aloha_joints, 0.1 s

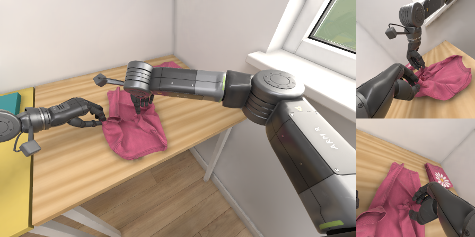R joints 100 11 -92 81 -125 74 -96, 618 42 69, 2 13 -99, 99 -11 0, 26, tips 15 26 124, 21 67 125, 4 67 125, -12 67 122, -28 69 109. L joints 54 56 -41 106 93 -43 -26, 547 169 86, 28 -39 -88, -51 72 -47, 0, tips 17 -46 121, 22 -59 126, 5 -54 124, -12 -51 122, -27 -53 109. Torso joints 179. Base. Camera 164 -14 479, 67 -15 -73, -18 -98 3
[0.943, 0.984, -0.713, 1.859, 1.625, -0.742, -0.446, 0.00, 0.017, -0.046, 0.121, 0.022, -0.059, 0.126, 0.005, -0.054, 0.124, -0.012, -0.051, 0.122, -0.027, -0.053, 0.109, 1.746, 0.190, -1.603, 1.408, -2.184, 1.292, -1.673, 0.27, 0.015, 0.026, 0.124, 0.021, 0.067, 0.125, 0.004, 0.067, 0.125, -0.012, 0.067, 0.122, -0.028, 0.069, 0.109, 0.179, 0.000, 0.000, 0.000]

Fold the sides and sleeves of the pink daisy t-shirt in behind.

[0.943, 0.983, -0.713, 1.859, 1.625, -0.742, -0.446, 0.00, 0.018, -0.062, 0.113, 0.020, -0.043, 0.120, 0.005, -0.050, 0.122, -0.012, -0.051, 0.122, -0.027, -0.053, 0.109, 1.722, 0.171, -1.617, 1.400, -2.207, 1.287, -1.635, 0.27, 0.015, 0.027, 0.124, 0.021, 0.067, 0.125, 0.004, 0.067, 0.125, -0.012, 0.067, 0.122, -0.028, 0.070, 0.109, 0.179, 0.000, 0.000, 0.000]
